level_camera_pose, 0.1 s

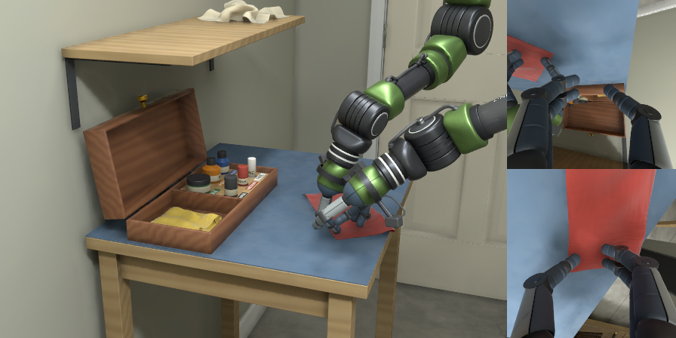R 189 535 1194, 21 95 23, 90 -28 33, 30, tips 0 -25 146, 12 22 147, -12 22 147. L 136 472 1071, -50 72 48, -69 0 -73, 35, tips 0 27 145, 12 -25 147, -12 -25 147. Base. Camera 559, 0 33 94, 100 0 0
R547634549521595523590472533030t500500500i500500500m500500500 L534618518450572548431500427035t500500500i500500500m500500500 B500500500

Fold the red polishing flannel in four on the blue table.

R547632549521595523590472532046t500484502 Lt500499500
